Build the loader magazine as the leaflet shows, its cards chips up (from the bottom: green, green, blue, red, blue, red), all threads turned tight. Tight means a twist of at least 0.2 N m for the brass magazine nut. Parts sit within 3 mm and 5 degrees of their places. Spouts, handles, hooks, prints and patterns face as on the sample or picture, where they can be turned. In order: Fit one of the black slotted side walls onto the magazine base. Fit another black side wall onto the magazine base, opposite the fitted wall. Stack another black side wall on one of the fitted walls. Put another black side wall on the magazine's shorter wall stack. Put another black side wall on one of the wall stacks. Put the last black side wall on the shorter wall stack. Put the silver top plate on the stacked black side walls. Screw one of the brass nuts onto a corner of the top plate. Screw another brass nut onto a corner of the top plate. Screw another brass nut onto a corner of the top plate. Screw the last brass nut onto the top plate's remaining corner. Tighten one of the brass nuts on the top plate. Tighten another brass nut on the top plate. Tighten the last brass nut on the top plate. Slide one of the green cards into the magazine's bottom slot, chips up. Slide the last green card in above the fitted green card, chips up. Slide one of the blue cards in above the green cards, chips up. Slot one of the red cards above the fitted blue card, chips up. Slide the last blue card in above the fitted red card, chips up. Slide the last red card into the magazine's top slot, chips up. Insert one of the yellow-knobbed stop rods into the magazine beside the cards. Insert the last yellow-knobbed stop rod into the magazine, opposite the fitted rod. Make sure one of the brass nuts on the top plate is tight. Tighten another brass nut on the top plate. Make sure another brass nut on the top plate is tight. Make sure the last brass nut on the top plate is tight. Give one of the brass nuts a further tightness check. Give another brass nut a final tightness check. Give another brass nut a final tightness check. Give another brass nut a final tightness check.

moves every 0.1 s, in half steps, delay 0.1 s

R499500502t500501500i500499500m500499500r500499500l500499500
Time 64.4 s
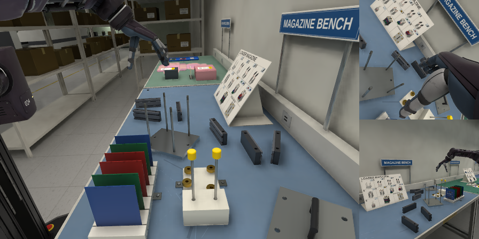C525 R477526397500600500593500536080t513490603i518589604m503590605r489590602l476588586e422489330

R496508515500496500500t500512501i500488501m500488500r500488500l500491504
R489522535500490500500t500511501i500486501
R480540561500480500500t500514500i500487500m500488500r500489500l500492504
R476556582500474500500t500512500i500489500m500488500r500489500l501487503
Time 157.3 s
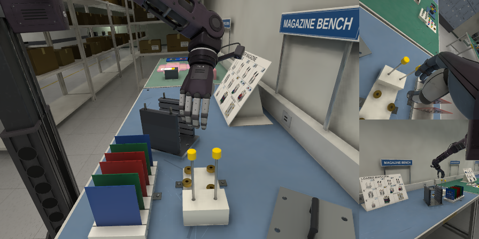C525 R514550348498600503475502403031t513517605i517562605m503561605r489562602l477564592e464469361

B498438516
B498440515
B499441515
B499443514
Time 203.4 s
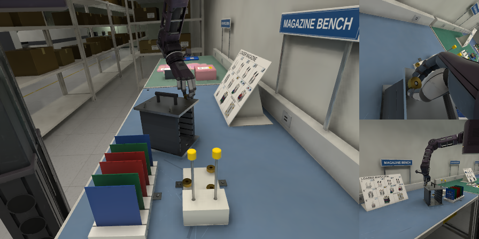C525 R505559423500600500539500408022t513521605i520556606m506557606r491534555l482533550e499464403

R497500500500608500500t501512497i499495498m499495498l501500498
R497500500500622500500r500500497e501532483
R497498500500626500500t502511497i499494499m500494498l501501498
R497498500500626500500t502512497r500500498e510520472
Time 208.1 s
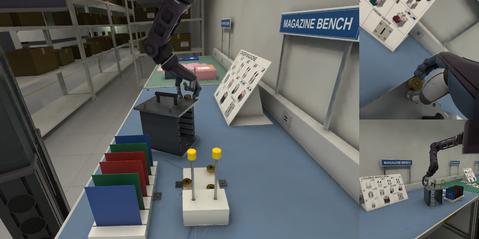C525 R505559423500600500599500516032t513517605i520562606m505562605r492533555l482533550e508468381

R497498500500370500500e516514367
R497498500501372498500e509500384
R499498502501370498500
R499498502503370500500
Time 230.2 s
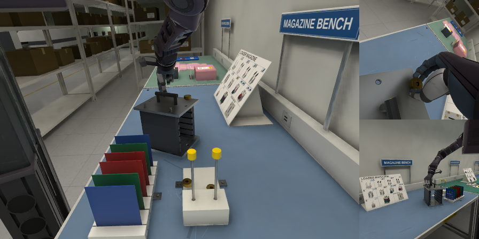C525 R482559435500600500493500600020t511522605i519555605m505555605r491536547l482535542e500491352

R497500500501628498500e414606493
R497500500501606498500
R497500500501568498500
R497502500500538500500
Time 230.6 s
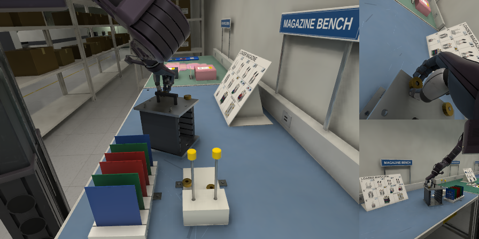C525 R482559435500600501560499580020t511523605i519555605m505556605r491536547l482535542e488507352

R497502500497524500500
R497502500497522500500
R496500502497522500500e490510515
R483498514500520503500e537470547
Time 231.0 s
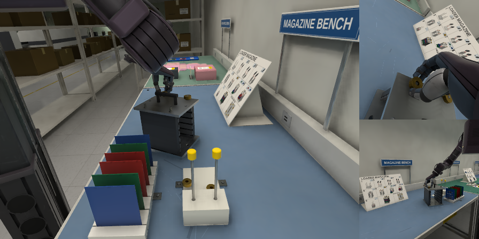C525 R482559435500600501573499569020t512523605i519555605m505556605r491536547l482535542e485509354

R487500510500520503500e591408585
R482502509499520504500m500491497e612360628
R504504493494524500500t500504499m500488497e588342647
R510502485494526498500t498501500e546372628
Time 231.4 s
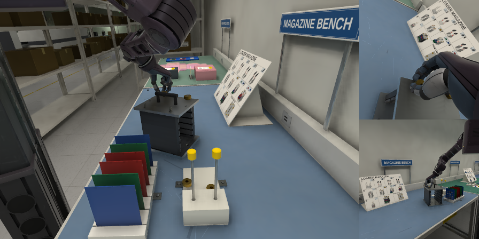C525 R480559438498600502581500559007t515533602i519549604m505558606r491536547l482535542e501489375

R513502482495530496500t498502499i501499500m500491497e516412599
R503504484496548499500e485420621
R503502484497572500500m499492497e461422640
R504502485497588500500t496503499e448438626
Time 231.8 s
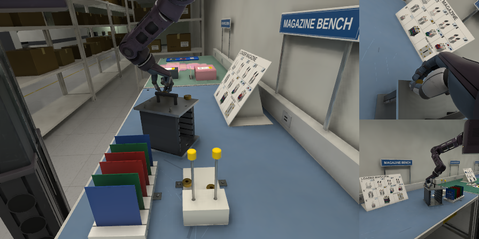C525 R481559437500600502592499539007t518534602i520549604m506558606r491536547l482535542e500471398

R502502488497584500500e454468582
R498502487497568500500e467488548
R494502485497540500500e482496524
hold
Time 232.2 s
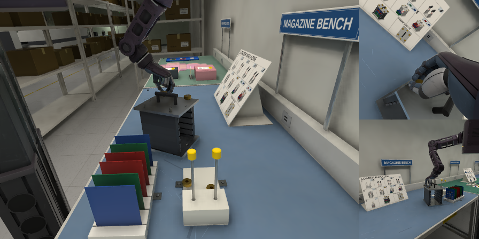C525 R483559437501600501600499491006t520533602i520549604m506556606r491536547l482535542e494466410

R492502488
hold
R498498496500500500500
hold
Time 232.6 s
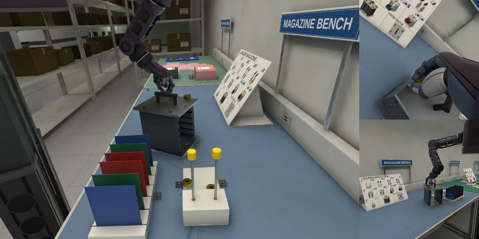C525 R483559437502600501599499487006t520533602i520549604m506556606r491536547l482535542e493466410

hold
Rt494505498i499498499m500492497
hold
R492502491t494504499i500500501m500494498l500500501
R490504487497500503500t493497501i501506502m499499499r500498502l501499503
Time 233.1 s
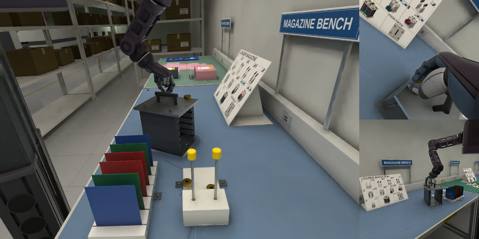C525 R483558437502600501599498487006t520532603i519548604m506554606r491536547l482535543e493466410

R489504485t493488502i501512502m499505500r500499504l501498506
Rt492486502i501512501m499507500r500499505l500499504
Rt490486501i500508500m500507500
Rt493491500l500500501
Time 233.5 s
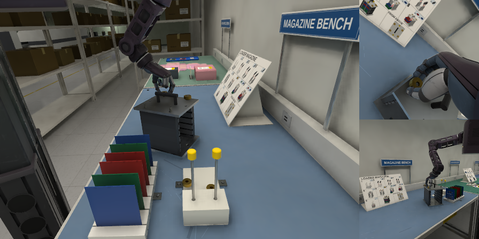C525 R482559435501600500599499487029t513518605i520560606m505561606r491534552l482533547e494467410

Rt498497500m500501500r500500502l500500501
Rt501501500l501500501
R496500502499488502500r500500502l501500501
R497500500499466502500l501500501e513504482
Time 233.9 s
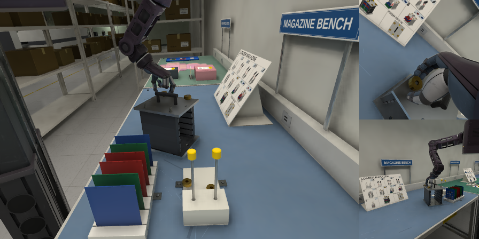C525 R482559435500600500599500489033t512516605i520561605m505562606r491534554l482533549e494467410

R498500499500434500500l500500501e529512456
R498500499500402500500r500499501e546516427
R498500499500382500500e556512403
R497500500500372500500e555512385
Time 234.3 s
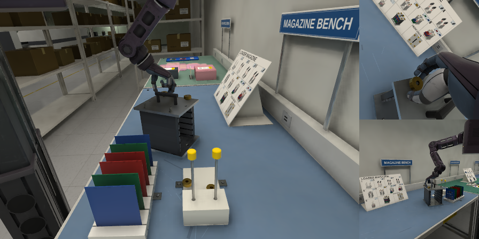C525 R482559435500600499590500543032t512516605i520561605m505562606r491534555l482533550e501468398

R497500500502372501500e550506375
R497500500502370501500e540500382
R497498500503370500500
R499498502503372500500
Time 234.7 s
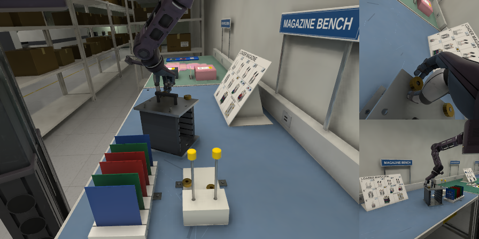C525 R482559435500600500529500596032t512516605i520561605m505562606r491533555l482533550e509468379

R499498504500370500500
R497498503500370500500
R499498502500372500500
R498498499500372500500
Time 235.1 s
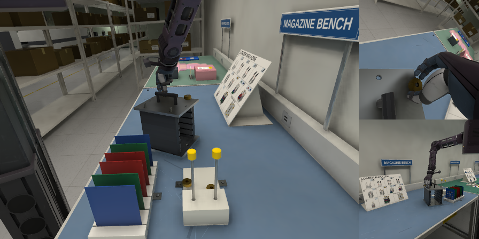C525 R482559436501600501448500586032t512516605i520561605m505562606r491533555l482533550e510462380

R497498500500372500500e485526540
R496498502497372500500e480550530
R497500500497372500500e472566536
R500500497497372497500e464566546
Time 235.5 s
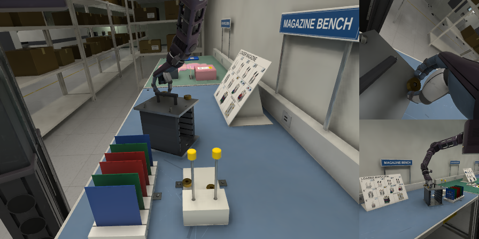C525 R482559436500600501402500518032t512516605i520561605m505562606r491533555l482533550e506469387

R497500497498374499500
R496500499498374499500
R494500500498372499500
R493500502498370499500
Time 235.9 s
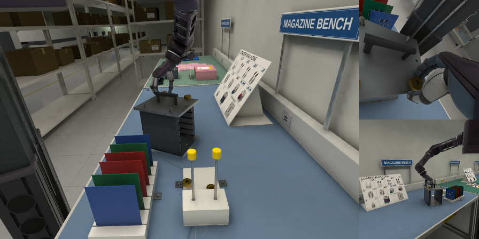C525 R483559435500600501420501440032t512516605i520561605m505562606r491533555l482533550e498475400

R493498502498370499500e454478576
R494498500498370499500
R497498497498372499500
R498498499498372499500
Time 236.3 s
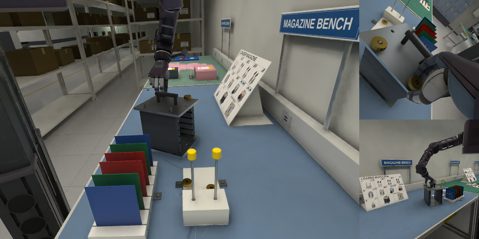C525 R482559435500600500492500400032t512516605i520561605m505562606r491533555l482533550e491471412

R498500499498374499500e486476522
R498500499498372499500e495484512
R497500500500386500500e505492497
R497498500500408500500e509492492
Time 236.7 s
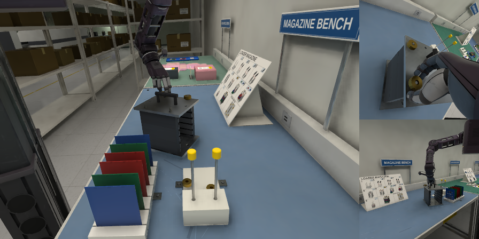C525 R482559435500600500567500426032t512516605i520561605m505562606r491533555l482533550e489467415

R497498500500440500500
R497500500501470498500
hold
hold
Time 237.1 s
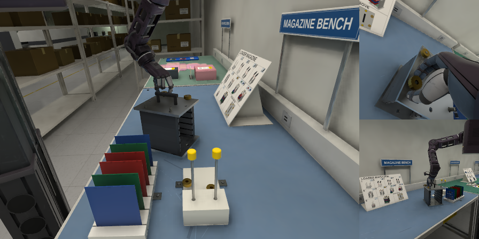C525 R482559435500600500585500447032t512516605i520561605m505562606r491533555l482533550e490466414

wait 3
R498500499
hold
hold
R500500500t500506500i500495500m500494500
R501500498499500502500
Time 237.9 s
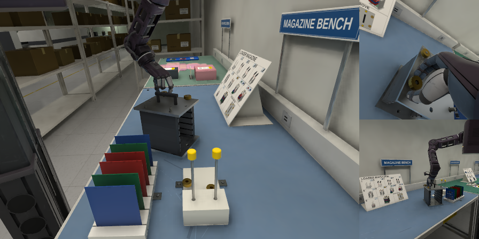C525 R482559435501600500584500446030t512518605i520560605m505561606r491533555l482533550e490466414

Rt500506500i500495500m500494500
R500498500500504500500t500505500i500495500m500494500
R499498502500522500500t500500499i500495500m500494500
R497500500500548500500t500504499i500498500m500498499e495508503
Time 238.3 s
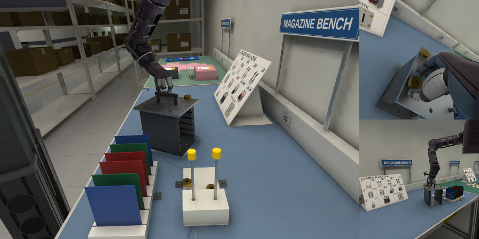C525 R483559435500600500582500443021t512521605i520555606m505555607r491533555l482533550e490466414

R497500500500582500500t501509498i499497499m500497498r500500499e491508508
R497500500498608499500t502514497i499496498m500495497r500500497l501500498e489510509
R497500500498624499500t503515496i499495498e497514497
R497498500500628500500i499494498m500493497
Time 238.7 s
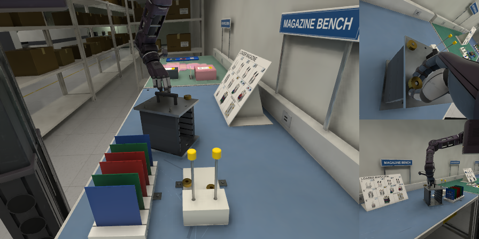C525 R482559435500600499533499405020t512522604i520556605m505555606r491533553l482533548e489468415

R498498499500628500500i499493498r500500498l501500498e518520473
R498498499500626500500t503513497r500500498
R500498500500626500500r500500498l500500498e535528443
R498498499500626500500
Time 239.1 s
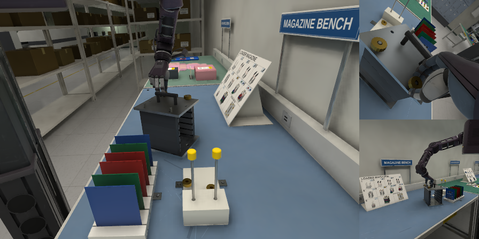C525 R482559435500600499451500413019t512523604i520556605m505555605r492533551l482533546e493473408

R500498497501628498500r500500498l500500498
R498498499501626498500
R498498499501628498500e550490409
R498498499502628501500r500501498l500501499
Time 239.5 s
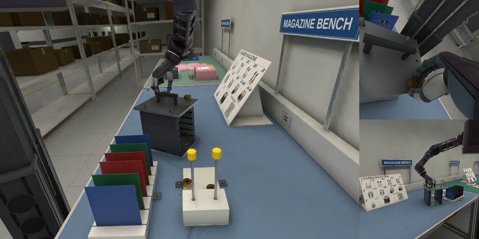C525 R482559435501600499403501477019t512522605i520555605m505555605r492533549l482533544e502475392

R500498497500626500500
R498498499500628500500
R498498499501626498500e527456437
R496498499503622500500
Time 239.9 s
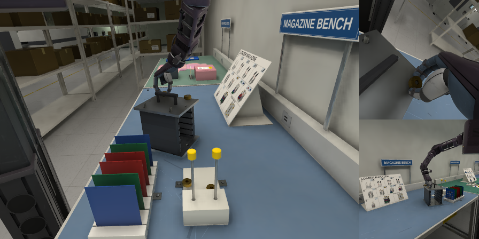C525 R483559435500600499417501556019t513523605i520556605m505555605r492534548l482534544e509470377

R496498499503594500500
R496498499503562500500
R494496500501540498500e499472523
R496496499500534500500
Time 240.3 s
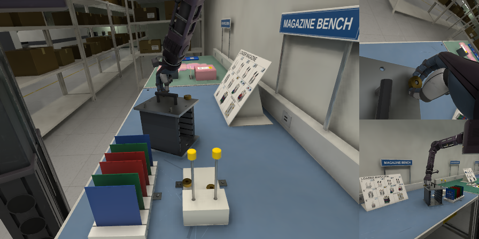C525 R483559435500600500454500589019t513523605i520556605m505555605r492534548l482534544e510461380

R496498499498532499500
R497498500500534500500e500498500
R497498500500534500500
R497498500500556500500e502520479
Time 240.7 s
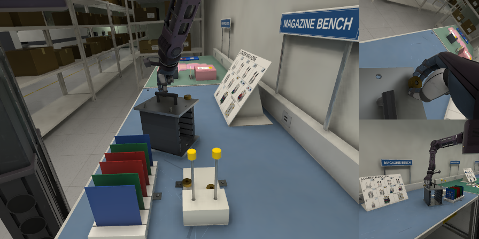C525 R483559435500600500475500597019t513523605i520556605m505555605r492534548l482534544e510461381

R496498502500588500500e499554457
R496498502500614500500e490596434
R496498499498624499500e477612447
R497498497498614499500t503514496m500494498r500501499l500501499
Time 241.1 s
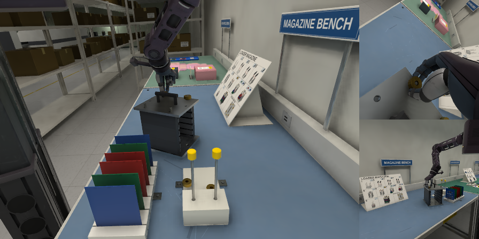C525 R483559435500600500538500592019t513522605i520555605m505554605r492534548l482534544e508475372

R496498499498592499500
R497498500501574498500e476544522
R493498502503564500500e486506557
R492500504502568501500t501512497i498492498r500501500e489438634
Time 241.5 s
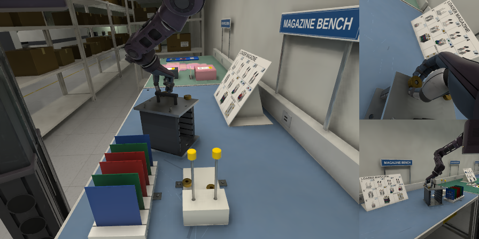C525 R483559435500600500580501560019t514523604i521556605m506555606r492535547l482535543e504484375

R495500503500580500500e474398682
R500498503497590497500e454402676
R499496502498586496500e449444619
R499496502500574497500e459470573
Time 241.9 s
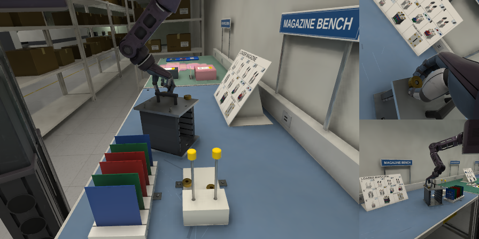C525 R482559435500600499599500511020t513523605i520556605m506555606r492536547l482535543e498469404

R499498502500550500500
R499498502500524500500
hold
hold
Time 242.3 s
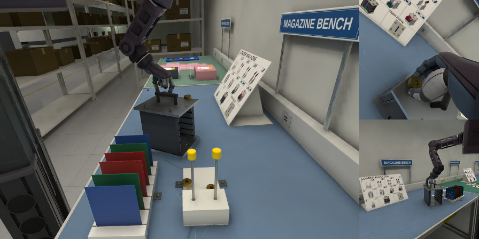C525 R483559435500600500599500489020t513522605i520556605m506554606r492536547l482535543e494468409

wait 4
R499496502
hold
hold
Rt502512497i499494498m499494498
Rt501505499i500497499m500498499
Rt500499500i500501500m500501500
Rt500497500i500503500m501503500
Rt500496500i500505500m500505500
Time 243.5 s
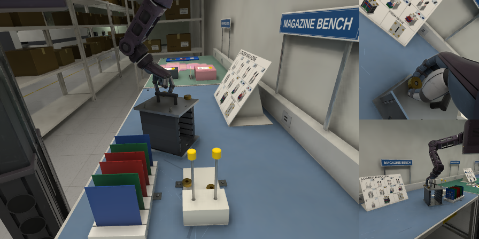C525 R483559435500600500599500489023t512520605i520557605m506556606r492536547l482535543e495467409

Rt500495500i500506500m500507500r500500502l500499503
Rt500497500i500503500m500505500r500499503
Rt500499500r500499506l501498505
Rr500499505l500500503
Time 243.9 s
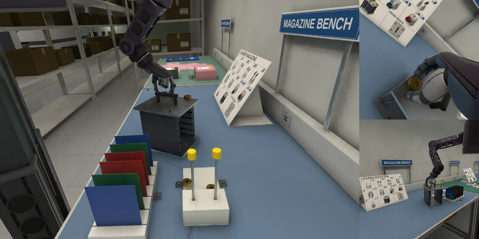C525 R483559435500600500599500489033t512516605i520562605m506562606r492535550l482534546e495467409

R497500500500482500500m500499500l500500502
R497500500500458500500l500500501e515502479
R498500499499422502500r500499502l501499502e533510449
R498500499499396502500r500500502l500500501e551514415
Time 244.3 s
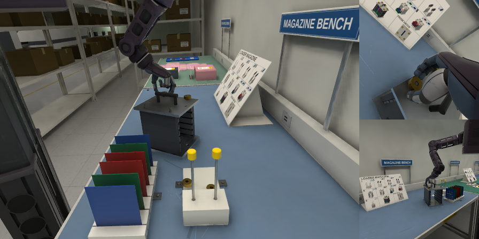C525 R482559435500600499599500514032t512516605i520562605m506561606r492534554l482533549e497468405

R498500499502378501500l500500501e556512393
R498500499502372501500l500500501e553510378
R498500499502370501500e546502374
R500498500503372500500e534484401
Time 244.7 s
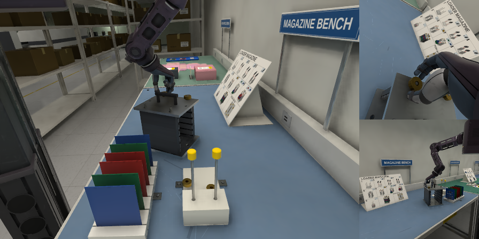C525 R482559435499600499559501581032t512516605i520562605m506561606r492534556l482533550e507469384

R499498502503372500500
R497498503503370500500
R497498503500370500500
R499498502500370500500
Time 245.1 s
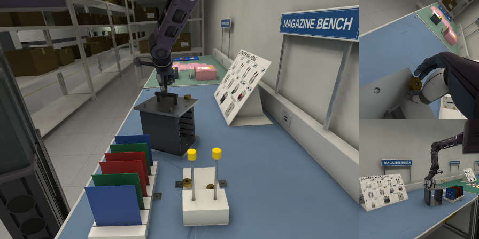C525 R482559435501600500480500598032t512516605i520562605m506561606r492534556l482533550e510463378

R500498500499372502500
R500498500499372502500e489514532
R497498500499370502500e483538535
R497500500500370500500e477556533
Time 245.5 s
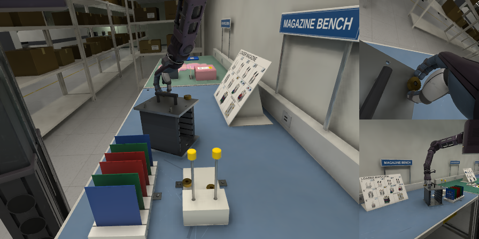C525 R483559436500600501413500550032t512516605i520562605m506561606r492534556l482533550e508464384

R497500497498372499500e470566542
R498500499498372499500e461556556
R497500497497374497500
R494500500498372499500
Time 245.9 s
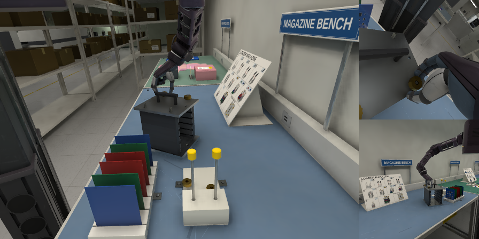C525 R483559435500600501405500469032t512516605i520562605m506561606r492534556l482533550e502474394

R494498500498372499500
R496498502497370500500e451488579
R496498502498372499500e454474576
R496498499498372499500
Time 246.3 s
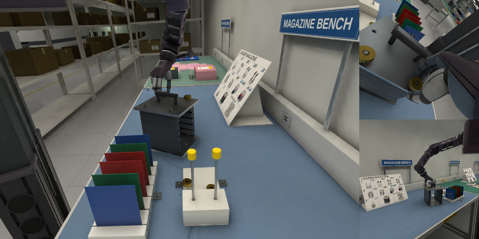C525 R483559435500600500459500409032t512516605i520562605m506561606r492534556l482533550e493473408

R497498497498372499500
R497500497498374499500e484480526
R498500499500372500500e493484515
R497500500500374500500e504490498
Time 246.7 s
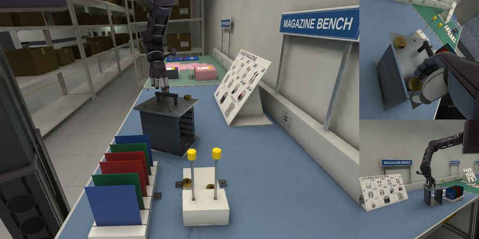C525 R483559435500600500540500409032t512516605i520562605m506561606r492534556l482533550e489468415

R499498502500392500500e508492494
R497500500500416500500
R497500500500450500500e507496495
R497500500500478500500
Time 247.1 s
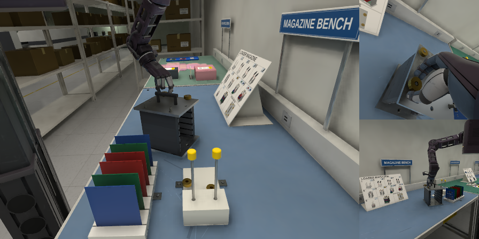C525 R483559435500600500584500446032t512516605i520562605m506561606r492534556l482533550e490466414

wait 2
R500498500
hold
Rt500507500i500495500m500494500
hold
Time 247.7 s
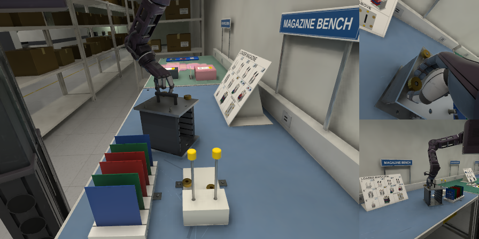C525 R483559435500600500585500448029t512518605i520560605m506560606r492534556l482533550e491466413

R497500500t500507499i500495500m500494499
Rt500501499i500495500m500494499
R497500500501508498500i500495500m500498499
R497500500501530498500t500504499i500499499e495504503
